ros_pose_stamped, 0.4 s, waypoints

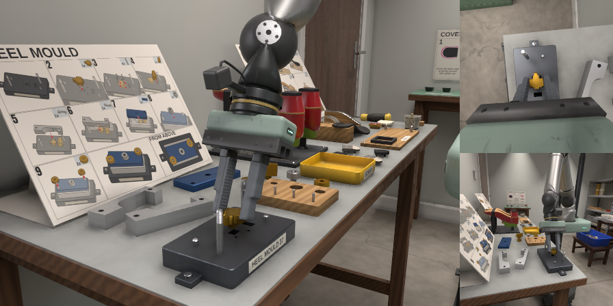R 479 -311 859, 39 -1 -92, -1 -100 0, 30. Camera 919 -36 1060, -82 -52 -24, -54 84 -1
pose: {position: {x: 0.4786, y: -0.3111, z: 0.8588}, orientation: {x: 0.980, y: -0.004, z: 0.199, w: 0.002}}
gripper: {position: 0.0303}

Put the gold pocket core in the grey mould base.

pose: {position: {x: 0.4778, y: -0.3117, z: 0.8575}, orientation: {x: 0.980, y: -0.007, z: 0.199, w: 0.002}}
gripper: {position: 0.0000}
